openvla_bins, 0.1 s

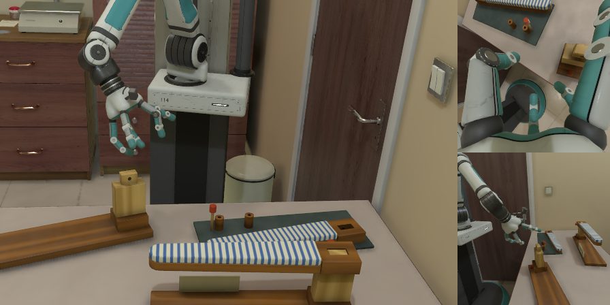R -215 -30 1453, 51 85 14, -79 40 46, 83, tips 0 -50 147, 113 -37 129, 29 40 146, -29 40 147, -112 -37 129. Base. Camera 1629, 6 -90 -44

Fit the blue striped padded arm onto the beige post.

139 125 123 124 112 127 136 128 128 128 128 128 128 128 128 128 128 128 128 128 128 128 128 128 128
